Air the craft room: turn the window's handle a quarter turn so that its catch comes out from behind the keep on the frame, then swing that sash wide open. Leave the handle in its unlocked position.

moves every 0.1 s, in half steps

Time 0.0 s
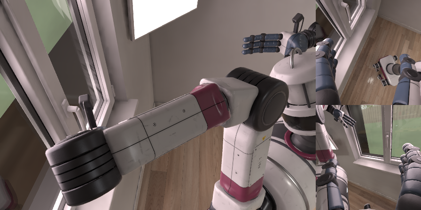C545 R573613417407507463464509593126t500425645i523574647m500574647r477574647e695648451 L466606335489573567598496520126t500576645i523426647m500426647r477426647e537581339

Lt500499500i500501500m500501500r500501500
L496506502496506502500t500491500i500509500m500509500r500509500
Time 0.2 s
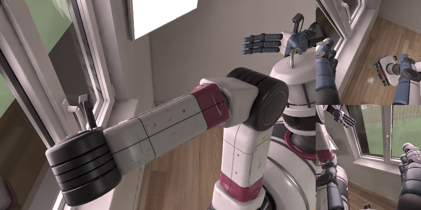C545 R573613417407507463464509593126t500425645i523574647m500574647r477574647e695648451 L466607335490574567598496519126t500575645i523427647m500427647r477427647e537581339

L490516505490516505500t500488500i500512500m500512500r500512500
L482530505485528509500t500489500i500511500m500511500r500511500
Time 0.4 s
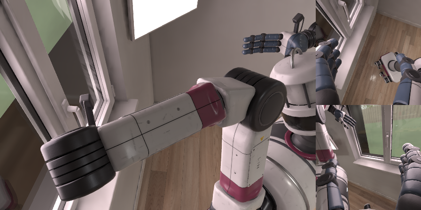C545 R573613417407507463464509593126t500425645i523574647m500574647r477574647e695648451 L465609335493576564599499512113t500566645i523436647m500436647r477436647e535581339

L474540508481538511500t500491500i500511500m500511500r500511500
L471546512477546515500t500493500i500511500m500511500r500511500
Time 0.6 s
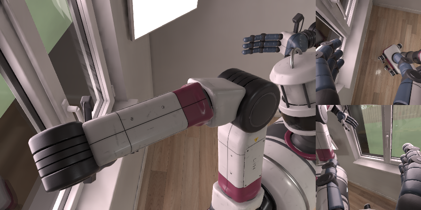C545 R573613417407507463464509593126t500425645i523574647m500574647r477574647e695648451 L463612336497580560600503501105t500563645i523440647m500440647r477440647e532581338

L467552514475550518500t500494500i500511500m500511500r500511500e467508514
L465556516473552522500t500494500i500510500m500510500r500510500e469510520
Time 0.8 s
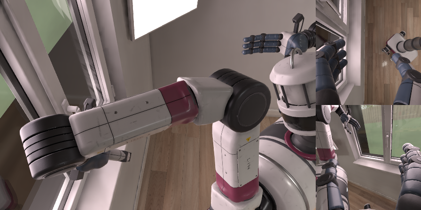C545 R573613417407507463464509593126t500425645i523574647m500574647r477574647e695648451 L458620337504586550597510476092t500559646i523449647m500449647r477449647e529582339

L463556520475554524500t500493499i500504500m500504500r500504500e477508521
L463556522478554527500t500492499i500504500m500504500r500504500e485508523
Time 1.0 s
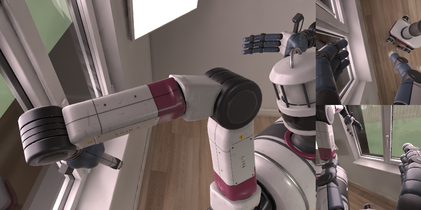C545 R573613417407507463464509593126t500425645i523574647m500574647r477574647e695648451 L455624339505590544591514461086t500556646i523452647m500452647r477452647e526583342

L461556524478552529500t500496500i500500499m500500499r500500499
L462556528480552531500t500493501i500506500m500506500r500506500
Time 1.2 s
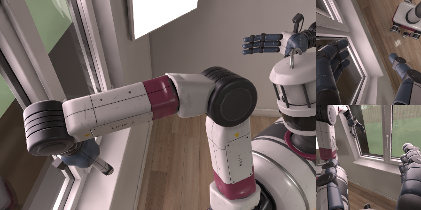C545 R573613417407507463464509593126t500425645i523574647m500574647r477574647e695648451 L450632342502594533576520438082t500552645i523453646m500453646r477453646e525584344

L460556533482550535500t500498500i500501500m500501500r500501500
L460556535484550537500t500492499i500504500m500504500r500504500
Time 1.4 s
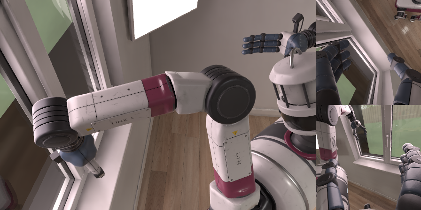C545 R573613417407507463464509593126t500425645i523574647m500574647r477574647e695648451 L446637345498596529564524427077t500550646i523455647m500455647r477455647e525584346

L462554536484548539500t500481498i500509500m500509500r500509500e516508529
L462554540486548541500t500499500i500499500m500499500r500499500e522508527
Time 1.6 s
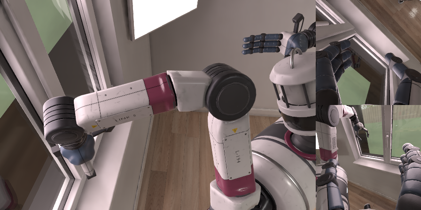C545 R573612417407507463464509593126t500425645i523574647m500574647r477574647e695648451 L441645349487596524540527413064t500541645i523459647m500459647r477459647e526585349

L463554546489546543500t500504500i500496500m500496500r500496500e523504519
L465554552491544547500e527500510
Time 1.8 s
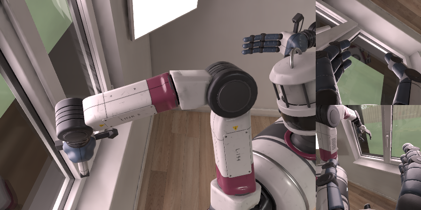C545 R573613417407507463464509593126t500425645i523574647m500574647r477574647e695648451 L437649353479595523525528407069t500543645i523457647m500457647r477457647e528586351

L467552556493542549500e526498504
L470550564493540551500e522498499
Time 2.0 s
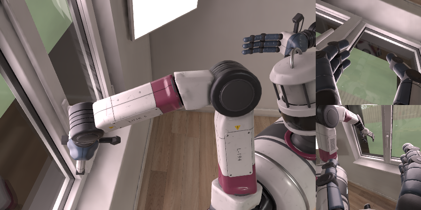C545 R573613417407507463464509593126t500425645i523574647m500574647r477574647e695648451 L433656361463590525499527404075t500547645i523454647m500454647r477454647e531585352

L472552572493538553500e515494489
L477550586491532555500
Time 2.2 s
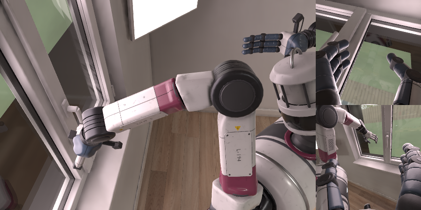C545 R573613417407507463464509593126t500425645i523574647m500574647r477574647e695648451 L429662370450582529481522404076t500548645i523454647m500454647r477454647e532585351

L484548599489524557500
L496540598489510553500
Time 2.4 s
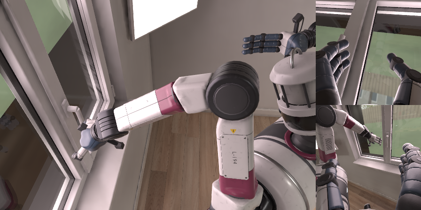C545 R573613417407507463464509593126t500425645i523574647m500574647r477574647e695648451 L427667381437572529470512405076t500548645i523454647m500454647r477454647e531584349

L507530586493496545500e431488428
L515518579496490540500e425500454
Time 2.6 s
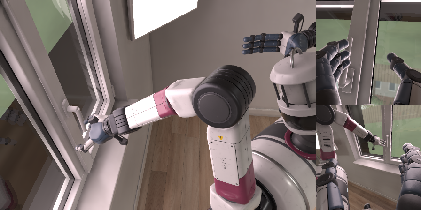C545 R573613417407507463464509593126t500425645i523574647m500574647r477574647e695648451 L428670389426562525472504404076t500548645i523454647m500454647r477454647e525583343

L517512577500484540500e453516521
L519512579505480542500e491532585
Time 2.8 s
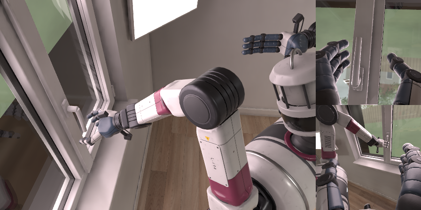C545 R573612417407507463464509593126t500425645i523574647m500574647r477574647e695648451 L429671397416550520477501403076t500548645i523454647m500454647r477454647e520585345

L520512569504480536500e514538599
L517508547504484526500
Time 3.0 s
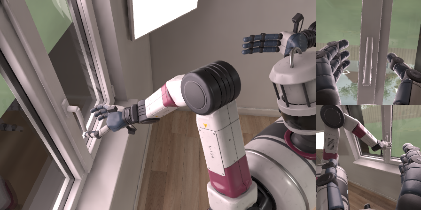C545 R573613418407507463464510593126t500425645i523574647m500574647r477574647e695648451 L431672403410541515483500401076t500548645i523454647m500454647r477454647e521589356

L507504524503492516500
L502502506502498508500
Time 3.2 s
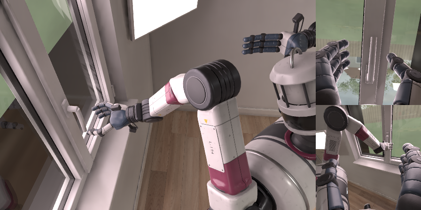C545 R573613417407507463464509593126t500425645i523574647m500574647r477574647e695648450 L432672406407535512487500401076t500548645i523454647m500454647r477454647e523592361

hold
L500502502500500500500
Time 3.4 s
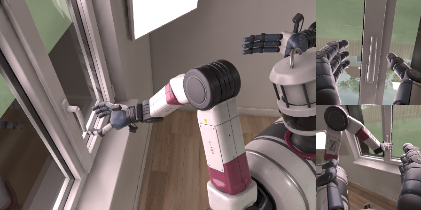C545 R573613417407507463464509593126t500425645i523574647m500574647r477574647e695648450 L432672406407534513487500401076t500548645i523454647m500454647r477454647e523592362

hold
Rt500501500i500499500m500499500r500499500
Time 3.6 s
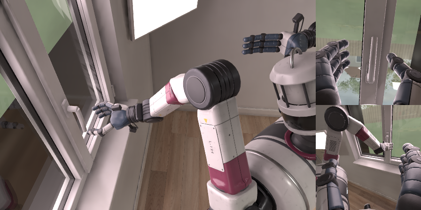C545 R573613417407507463464509593126t500425645i523574647m500574647r477574647e695648451 L432672406407534512487500401076t500548645i523454647m500454647r477454647e523592362

Rt500509500i500491500m500491500r500491500 L490504499
Rt500512500i500488500m500488500r500488500 L476510501
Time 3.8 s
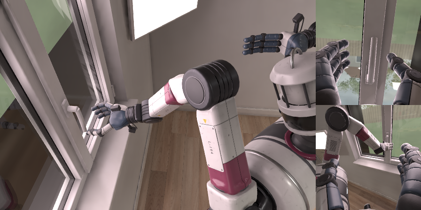C545 R573612417407507463464509593126t500427645i523571647m500571647r477571647e695648451 L431672406407534512487500401076t500548645i523454647m500454647r477454647e522592362

Rt500511499i500489499m500489499r500489499 L460518506
Rt500508499i500490499m500490499r500490499 L450522507
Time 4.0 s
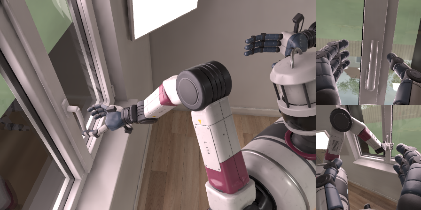C545 R573613417407507463464509593106t500437645i523561647m500561647r477561647e695648451 L426675407407534512487500401076t500548645i523454647m500454647r477454647e519594364

Rt500507500i500489500m500489500r500489500 L454522505
Rt500506500i500488500m500488500r500488500 L464516504500498500500
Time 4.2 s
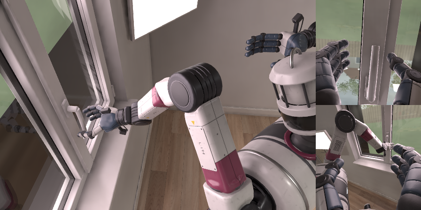C545 R573613417407507463464509593097t500440645i523554647m500554647r477554647e695648450 L421677407407534512487500401076t500548645i523454647m500454647r477454647e514596365

Rt500507500i500487500m500487500r500487500 L481508517506498500500
Rt500507500i500488500m500488500r500488500 L496498536518500497500
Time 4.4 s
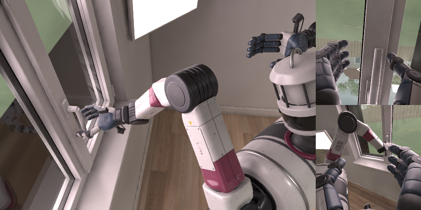C545 R573613417407507463464509593088t500443645i523548647m500548647r477548647e695648450 L420678409407534512488502401076t500548645i523454647m500454647r477454647e512598366

Rt500508499i500488500m500488500r500488500 L505486556530502496500
Rt500509499i500488500m500488500r500488500 L508476572540500496500
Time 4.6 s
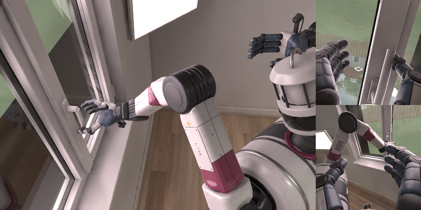C545 R573612417407507463464509593074t500448645i523540647m500540647r477540647e695648451 L420676415407534516489516402086t500557644i523454647m500454647r477454647e511598366

Rt500510500i500495500m500495500r500495500 L511466577550502495500t500495500
Rt500511500i500495500m500495500r500495500 L513458579556504495500t500483502e476494475
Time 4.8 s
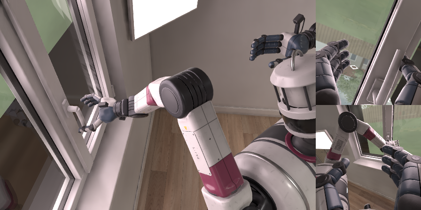C545 R572612415407507463464509593065t500453645i523535647m500535647r477535647e695648451 L420673420408533522490535407100t500571640i523454647m500454647r477454647e509598365

Rt500511500i500496500m500496500r500496500 L513450575558504494500t500472504e472490468
Rt500511500 L512442563558502494500t500465505e474490464
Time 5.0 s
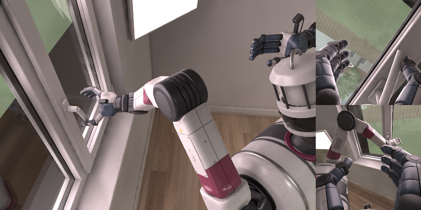C545 R573612416407507463464509593059t500458645i523534647m500534647r477534647e695648450 L421670425409531528490549413101t500572640i523454647m500454647r477454647e506597361

Rt500504500i500497500m500497500r500497500 L509436548560502494500t500460504
Rt500515497i500491498m500491498r500491498 L508432540560502494500t500456503
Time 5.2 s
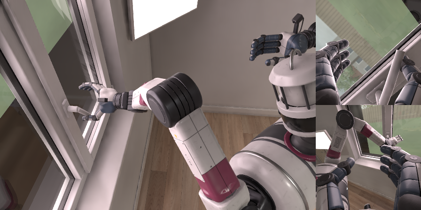C545 R572612416407507463464509593051t500462645i523531647m500531647r477531647e695648451 L421664428410526535493571430097t500569641i523454647m500454647r477454647e502597357

Rt500503500i500499500m500499500r500499500 L508426534560502496500t500454501
Rt500514497i500494499m500494499r500494499 L506422528560502496500t500453500
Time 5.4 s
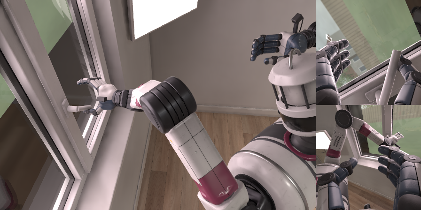C545 R572612417407507463464509593042t500468644i523528646m500528646r477528646e695648451 L422659430410520540495584447090t500561643i523454647m500454647r477454647e499596352

Rt500498501i500504501m500504501r500504501 L505418516560500496500t500454498
L504416506560500496500t500459497
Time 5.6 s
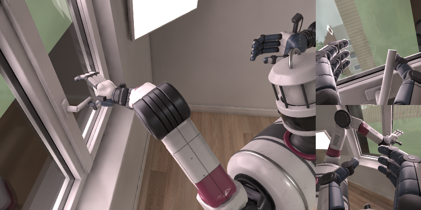C545 R572613417407507463464509593040t500471644i523528646m500528646r477528646e695648451 L422653431411514543498594466082t500554645i523454647m500454647r477454647e495596347

L502420500556500499500
L502428492546500499500
